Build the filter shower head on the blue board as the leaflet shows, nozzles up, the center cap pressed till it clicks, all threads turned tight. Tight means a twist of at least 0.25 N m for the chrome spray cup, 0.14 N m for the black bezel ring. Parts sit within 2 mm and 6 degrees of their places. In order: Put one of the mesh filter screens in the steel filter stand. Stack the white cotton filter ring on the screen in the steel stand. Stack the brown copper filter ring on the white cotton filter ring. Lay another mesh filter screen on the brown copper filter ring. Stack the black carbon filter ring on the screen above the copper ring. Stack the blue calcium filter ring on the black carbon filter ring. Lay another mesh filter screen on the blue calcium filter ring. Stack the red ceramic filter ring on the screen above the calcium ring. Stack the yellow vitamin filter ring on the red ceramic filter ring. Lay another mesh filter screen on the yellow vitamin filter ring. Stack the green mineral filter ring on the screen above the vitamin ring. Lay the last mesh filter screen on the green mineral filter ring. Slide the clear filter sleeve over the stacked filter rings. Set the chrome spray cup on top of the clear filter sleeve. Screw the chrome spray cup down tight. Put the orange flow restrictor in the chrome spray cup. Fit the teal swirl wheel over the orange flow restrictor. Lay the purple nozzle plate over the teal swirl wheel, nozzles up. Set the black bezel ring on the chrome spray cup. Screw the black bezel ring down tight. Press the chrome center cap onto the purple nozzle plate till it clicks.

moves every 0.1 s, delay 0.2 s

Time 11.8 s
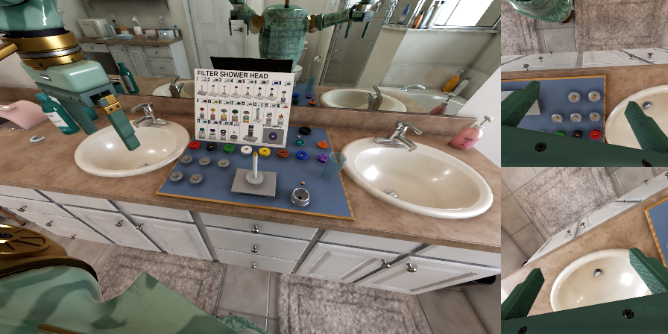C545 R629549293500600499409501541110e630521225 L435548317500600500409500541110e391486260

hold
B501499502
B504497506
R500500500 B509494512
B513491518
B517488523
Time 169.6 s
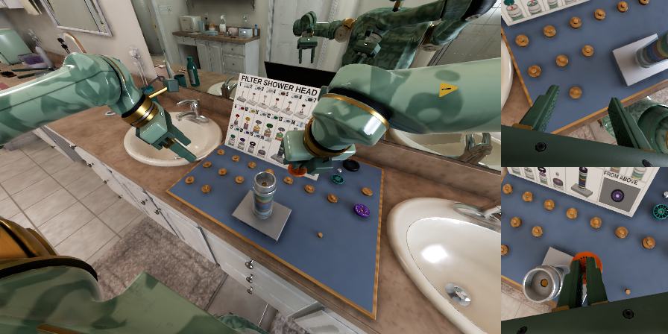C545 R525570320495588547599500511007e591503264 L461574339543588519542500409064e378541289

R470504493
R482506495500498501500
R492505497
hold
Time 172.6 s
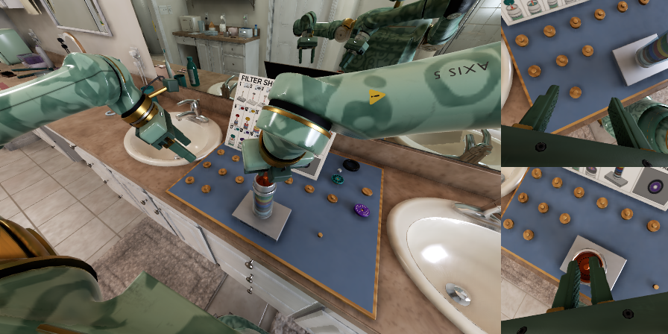C545 R511572317492588546599500517014e582504268 L461574339543588519542500409064e378541289

R509497504500500500540
R519494509500501500540
R533497515500502500527
R542503520500503500500
R547510523500503500500
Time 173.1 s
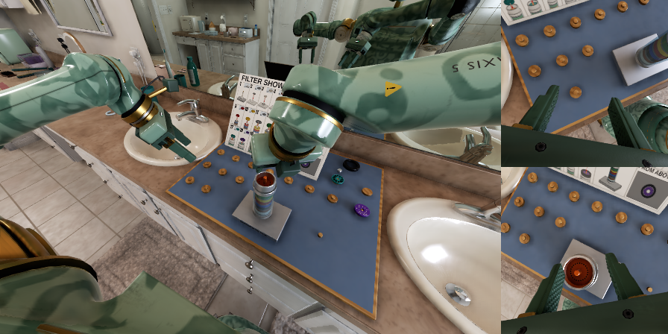C545 R518570320493588546599500516058e587504267 L461574339543588519542500409064e378541289

R548517523500503500500
R546522522500504500500
R545525522500504499500
R544527521501503499500
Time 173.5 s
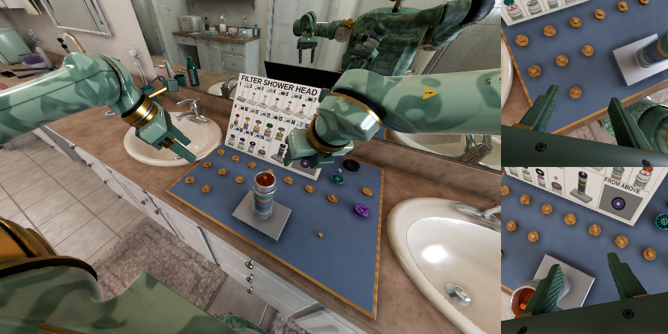C545 R537577330494588546599501511058e598511264 L461574339543588519542500409064e378541289

R543528521501503500500e515518496
R543528520500504500500e512518497
R544528521500504500500
R543527521501503500500
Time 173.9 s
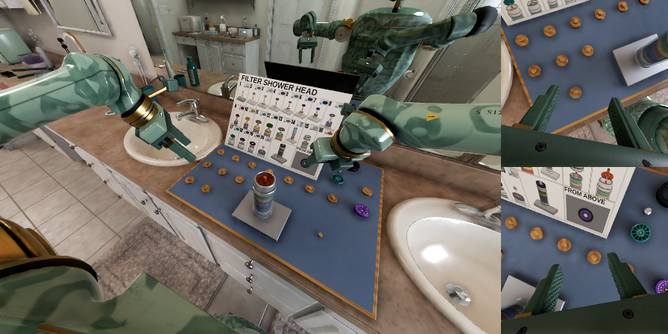C545 R556589339497588547600500506058e604519262 L461574339543588519542500409064e378541289

R543528521501503500500
R540528519500503500500
R536528517500504499500
R524523512
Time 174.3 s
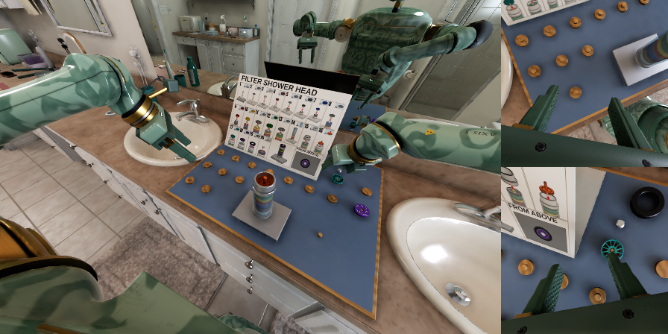C545 R573601348499589547600501502058e608530262 L461574339543588519542500409064e378541289

R513517507
R505509503
hold
hold
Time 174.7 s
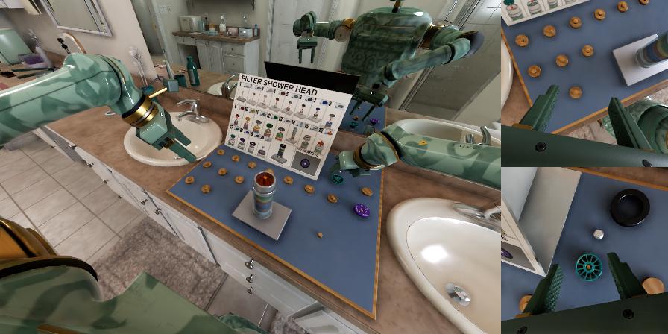C545 R581609352501588547600500499058e607536263 L461574339543588519542500409064e378541289

hold
hold
R500508499
R500517499
R500519499
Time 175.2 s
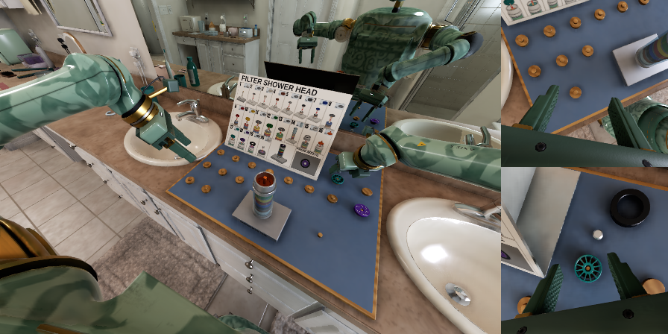C545 R581610352501588547600500499058e607537263 L461574339543588519542500409064e378541289

R500515500
R500508500
hold
hold
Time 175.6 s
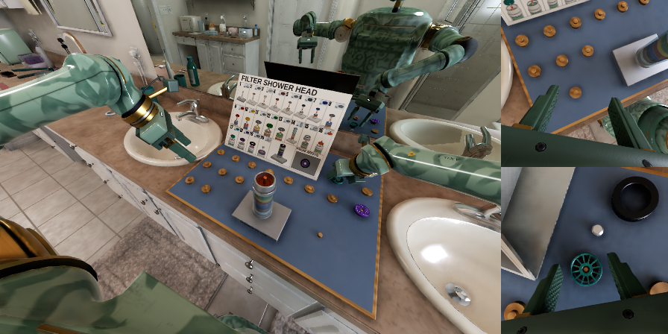C545 R581617352501588547600500499058e606541264 L461574339543588519542500409064e378541289

R500499499500500500476
hold
R500500500
hold
